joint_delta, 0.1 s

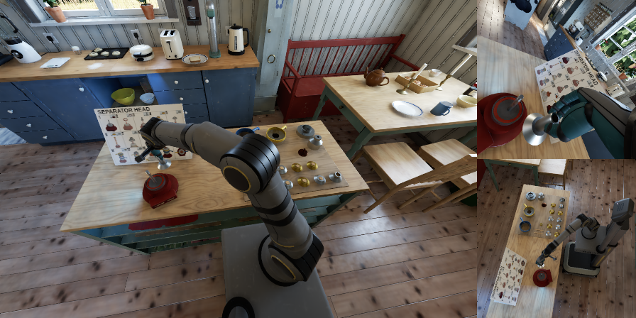R joints -38 30 11 81 -17 35 19, 458 403 229, -1 0 -100, 79 61 -1, 13, tips 12 26 104, 20 52 105, 5 51 105. Torso joints 560. Base. Head -8 52. Camera 14 149 725, 61 -9 -79, -15 -99 0

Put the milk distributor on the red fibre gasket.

R440588505367480547512487t502520493i498489496m500492496 B500500500
